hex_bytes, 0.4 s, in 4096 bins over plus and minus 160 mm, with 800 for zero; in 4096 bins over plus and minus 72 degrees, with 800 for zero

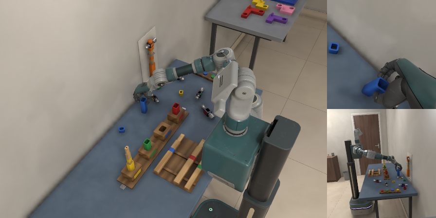R -163 1221 1155, -1 100 1, -93 -1 38, 34, tips 15 23 124, 24 72 125, 6 72 125, -10 40 66, -21 39 59. Base. Camera 1304, -3 74 67, 100 4 0

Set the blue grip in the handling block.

800800800800800800BE57FA8328098007CC8048007CB803800800800800800800800800800
